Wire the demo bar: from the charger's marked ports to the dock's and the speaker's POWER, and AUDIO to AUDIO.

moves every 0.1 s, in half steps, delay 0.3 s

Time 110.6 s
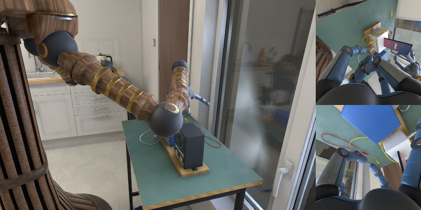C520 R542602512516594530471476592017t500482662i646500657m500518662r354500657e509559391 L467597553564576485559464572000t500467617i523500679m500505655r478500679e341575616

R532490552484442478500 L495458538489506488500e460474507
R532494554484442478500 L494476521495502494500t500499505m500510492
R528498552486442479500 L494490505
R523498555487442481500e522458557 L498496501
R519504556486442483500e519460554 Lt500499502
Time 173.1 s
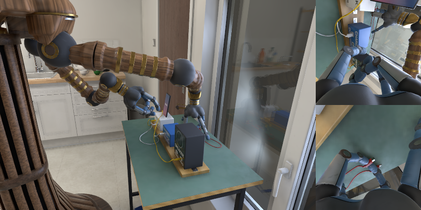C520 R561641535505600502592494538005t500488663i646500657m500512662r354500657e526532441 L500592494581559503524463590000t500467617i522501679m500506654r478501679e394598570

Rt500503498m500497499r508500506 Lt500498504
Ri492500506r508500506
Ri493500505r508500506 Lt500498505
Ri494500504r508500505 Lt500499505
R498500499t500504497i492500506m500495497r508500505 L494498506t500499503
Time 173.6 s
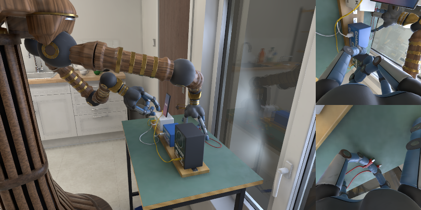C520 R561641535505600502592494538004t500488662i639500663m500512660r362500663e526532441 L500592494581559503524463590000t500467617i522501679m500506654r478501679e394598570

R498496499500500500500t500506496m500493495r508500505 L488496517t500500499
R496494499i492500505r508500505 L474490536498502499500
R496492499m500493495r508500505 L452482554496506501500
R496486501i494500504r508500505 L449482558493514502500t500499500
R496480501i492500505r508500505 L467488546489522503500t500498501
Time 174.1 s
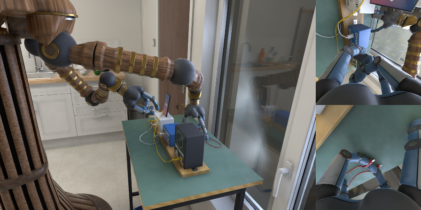C520 R561640535505600502592495538003t500489662i634500667m500511661r367500667e526532441 L498591496581559503524463590000t500468617i522501679m500507653r478501679e393599571

R497472497i492500505r507500504e502484499 L501502532487524502500t500498502
R498462493i495500503r507500504e504474493 L535518521489520501500t500498503
R496444486502506499500i497500501r507500504e507468477 L545520518494512500500
R495420475507514498500e510456455 L523510520496506501500
R493400462513528498500i498500501r504500502 L504500516t500498503
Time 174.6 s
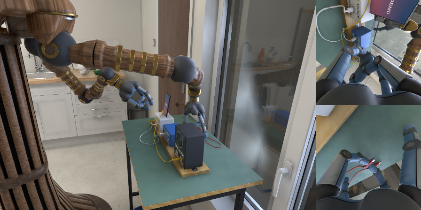C520 R561635534505600502592494538003t500489662i624500674m500511661r377500673e526529440 L492590508580559485538470588000t500468616i522501679m500508653r478501679e375599585

R490390451521544498500i496500502 Lt500499500
R485394439525554499500e492458381
R480400429524558497500e484454380 L498500499
R467410423519558500500e479460389
R451422420514558508500e471472395 Lt500498501
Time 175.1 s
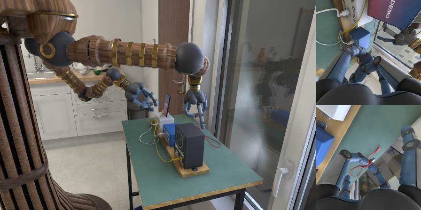C520 R560611525510599513599489512003t500489662i619500676m500511661r384500677e528517421 L497592511579558480542473587000t500468617i522501679m500507653r478501679e373596589

R433444431514554521500e471492412 Lt500498502
R413474450518548537500e471522424 Lt500498503
R407498476518540550500e474550440
R415516497520530558500e477578458
R423526514519524562500i498500500 Lt500498503
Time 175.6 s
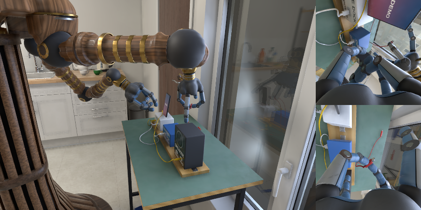C520 R547592506511597523591499459003t500489662i618500677m500511661r384500677e522507390 L497592511579558481541473587000t500468616i522501679m500508653r478501679e373597589

R428528524519522562500 Lt500499500
R426528530515518559500
R424528531512514550500
R433522528508508534500e489560509
R450508518504504516500e496526507 Lt500498501
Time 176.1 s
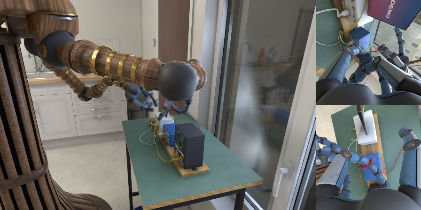C520 R525596507470586541563550441003t500489662i615500677m500511661r384500677e515526379 L497592511579559481541473587000t500468617i522501679m500507653r478501679e373596589

R470500508 Lt500498502
R487498502499500502500 Lt500498503
Lt500498504
hold
hold
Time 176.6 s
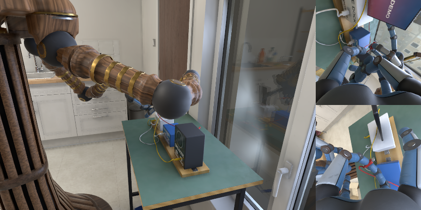C520 R511600512455577546548564440003t500489662i616500677m500511661r384500677e513539380 L497592511579558481541473587000t500468616i522501679m500508653r478501679e373596589

Lt500499500
L498498499t500499502
L504500499
L511504497t500498503
L519508493t500498504
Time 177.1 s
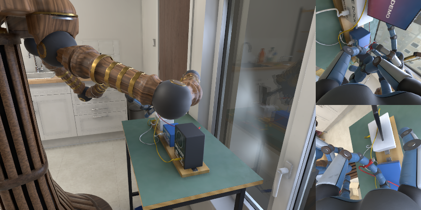C520 R511600512455576546548565440003t500489662i616500677m500511661r384500677e513540380 L497592511579558481541473587000t500468617i522501679m500507653r478501679e373596589

L521512492500498500500t500498505
L521512492
L521510494
L518508495
L514508496t500499502
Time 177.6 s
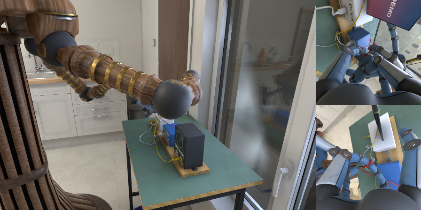C520 R511600512455576546548565440003t500489662i616500677m500511661r384500677e513539380 L502594509579559481541473587000t500467617i522501679m500507654r478501679e377596587

L509508497
L505506497
Lt500499503
Lt500499504
L498498501t500498505
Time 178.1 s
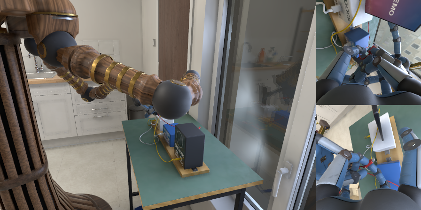C520 R511600512455576546548565440003t500489662i616500677m500511661r384500677e513539380 L507597508579559481541473587000t500467617i522501679m500506654r478501679e380596586

hold
Li495499499r505499500
Lt500499505i492499499r508499499
Lt500499503
Lt500499502i492500499r508500499
Li492500499r508500499
Lt500499503r507500499
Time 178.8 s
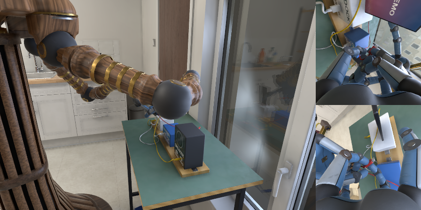C520 R511600512455576546548565440003t500489662i616500677m500511661r384500677e513539380 L507597508579559481541473587000t500467617i518500679m500506654r482500679e380596586

Lt500499504i491501497r508501498
Lt500499505i489501496r508501498
Li488502494r509502497
Li486502492r512502495
Li487502492r514502492
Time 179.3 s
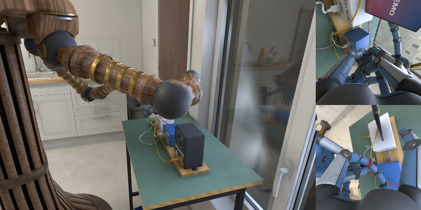C520 R511600512455576546548565440003t500489662i616500677m500511661r384500677e513539380 L507597508579559481541473587000t500467617i511499679m500506654r489500679e380596586

Lt500499503i488502493r511502493
hold
Rm498493496
Rt500502498m499497498
Rt500499500m501500500
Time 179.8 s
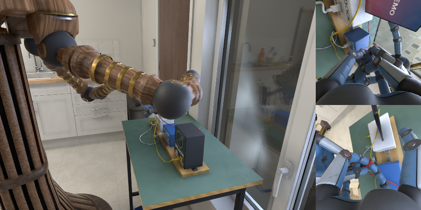C520 R511600512455576546548565440003t500489662i616500677m501511661r384500677e513540380 L507597508579559481541473587000t500467617i510500680m500506654r490500680e380596586

Rm500501500
Rt500498500m500502500
Rt500498499m499502499
Rt500496500i502500499m499504500r498500499
Rt500492500i514500493m499507501r485500492
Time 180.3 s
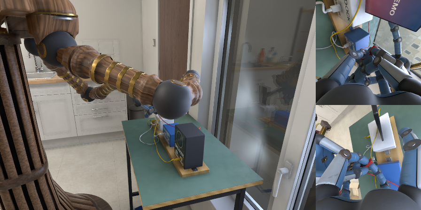C520 R511600512454576546548565440006t500487663i616500677m501512661r384500677e513539380 L507597508579559481541473587000t500467617i510501679m500506654r490501679e380596586

Ri517500491r480500489
Ri520500488m500505502r480500488
Ri517500488r484500489
Ri512500491r490500492
Ri507500494r494500495
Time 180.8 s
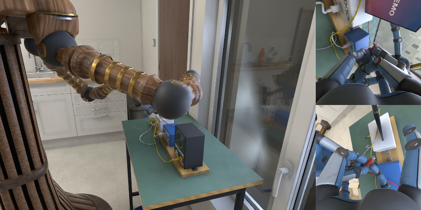C520 R511600512455576546548565440020t500479662i627500671m500519661r372500671e513539380 L507597508579559481541473587000t500467617i510502679m500506654r490502679e380596586

Ri504500497r496500496
Rt500500501
R499492496
R503484489
R508474480
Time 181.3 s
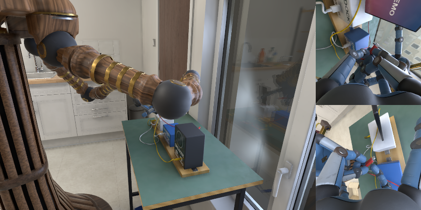C520 R511600512455576546548565440024t500478662i645500658m500521663r356500659e513539380 L507597508579559481541473587000t500467617i510502679m500506654r490502679e380596586

R511468472501500498500
R514456460500494485500 L492498498
R518444449499488470500 L483500495502498501500
R514444448496480457500e493424460 L466508490506496508500
R510452453495472448500e495416467 L447522482509494517500
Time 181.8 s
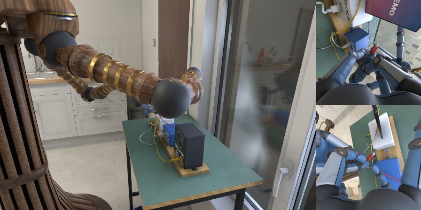C520 R513595508455576546548564440024t500478663i646500658m500521663r354500657e512537377 L507597508579559481541473587000t500467617i510502679m500506654r490502679e380596586

R508458459494466446500 L445536469524500524500
R508460461491462447500 L454548452542512527500
R510462461489460448500 L471552443551522530500
R510462461485460452500 L487552440551528530500
R508462459484458455500e489424488 L500546437549532530500
